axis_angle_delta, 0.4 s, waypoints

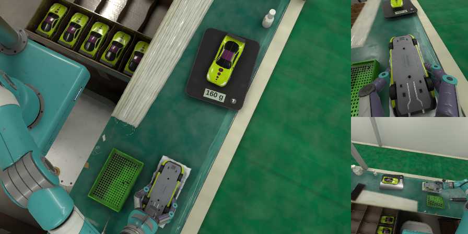R 532 -38 47, 10 79 -61, 99 -13 -2, 57, tips 0 -39 122, 10 32 123, -10 33 123. Camera 573 -16 1047, -10 18 -98, 90 44 -1

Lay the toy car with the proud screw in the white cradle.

position: 0.0 0.0 -1.0; rotation: -0.78 -0.13 -0.61 0.1; gripper: 4.2; thumb: 0.0 2.5 -0.5; index: 0.0 -2.1 -0.4; middle: 0.0 -2.0 -0.4
